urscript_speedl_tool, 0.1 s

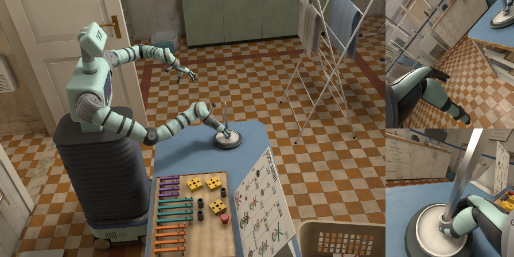R 49 1215 1490, 40 88 24, 52 -1 -85, 20, tips 12 23 104, 20 56 105, 5 55 105. L -155 1106 1877, 0 100 0, -100 0 -3, 81, tips 13 10 103, 18 -89 104, 3 -90 105. Base. Camera 1256, -6 61 79, 99 10 0

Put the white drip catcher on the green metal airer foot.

speedl(in_tool([0.000, -0.003, -0.004, 0.00, 0.00, 0.00]), a=5) # right
rq_move(181) # right
set_thumb([0.000, 0.000, 0.000]) # right
set_index([0.002, 0.010, 0.001]) # right
set_middle([0.000, 0.012, 0.001]) # right
speedl(in_tool([0.000, 0.000, 0.000, 0.00, 0.00, 0.00]), a=5) # left
rq_move(0) # left
set_thumb([0.000, 0.000, 0.000]) # left
set_index([0.000, 0.000, 0.000]) # left
set_middle([0.000, 0.000, 0.000]) # left
set_base([0.000, 0.000, 0.00])
